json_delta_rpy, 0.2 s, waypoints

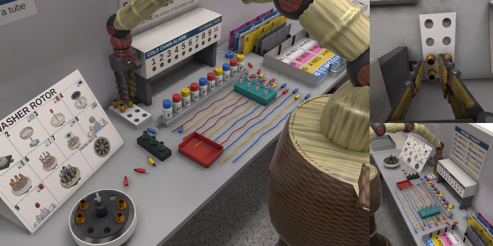R 785 -189 86, 0 -1 -100, 35 94 -1, 29. Base. Camera 175 729 871, 29 -70 -65, -93 -38 0

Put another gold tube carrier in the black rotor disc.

{"arm": {"position": {"x": -0.8, "y": -0.6, "z": -19.1}, "rotation": {"roll": 0.1, "pitch": 0.1, "yaw": 0.0}}, "base": {"forward": 0.1, "left": -0.3, "turn_left": 0.0}}
